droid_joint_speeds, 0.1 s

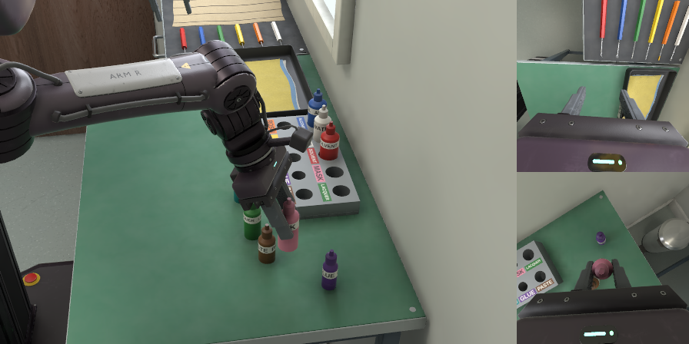R joints 49 68 -62 100 -63 -34 134, 523 -389 921, 38 -18 -91, -43 -90 0, 31. L joints 98 86 -115 128 -66 -17 38, 372 331 951, 21 -1 -98, 98 0 21, 60. Torso joints 802. Base. Camera 383 -1126 1610, 10 78 -62, 99 -13 -1

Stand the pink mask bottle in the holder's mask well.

[0.11, -0.14, 0.00, -0.07, 0.04, 0.14, -0.53, 0.75, 0.00, 0.01, 0.00, 0.01, 0.00, 0.00, 0.00, 0.45, 0.000, 0.000, 0.000, 0.00]
